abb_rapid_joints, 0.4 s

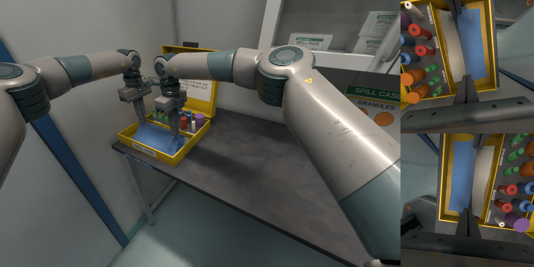R joints 108 -2 -108 60 -65 83 0, 686 81 89, 0 0 -100, 85 -52 0, 2. L joints 105 22 -109 53 -71 88 87, 783 238 88, 0 0 -100, -85 53 0, 2. Torso joints 538. Base. Head -2 36. Camera 144 -2 479, 81 -3 -59, -4 -100 0
T_ROB_R: MoveAbsJ [107.9,-2.3,-107.8,60.3,-65.2,83.4,-0.1], vmax, fine, tool0;
T_ROB_R: g_MoveTo 2.3;
T_ROB_L: MoveAbsJ [105.4,21.9,-109.3,53.4,-70.9,88.0,87.0], vmax, fine, tool0;
T_ROB_L: g_MoveTo 2.2;
Set_torso [538.2];
Set_base [0.0,0.0,0.0];
Set_head [-2.1,36.0];

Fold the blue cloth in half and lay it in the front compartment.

T_ROB_R: MoveAbsJ [105.4,-2.3,-108.8,57.4,-66.6,82.5,-2.8], vmax, fine, tool0;
T_ROB_R: g_MoveTo 0.2;
T_ROB_L: MoveAbsJ [102.4,18.3,-109.3,46.7,-71.4,87.0,84.2], vmax, fine, tool0;
T_ROB_L: g_MoveTo 0.0;
Set_base [-0.2,-0.2,0.0];
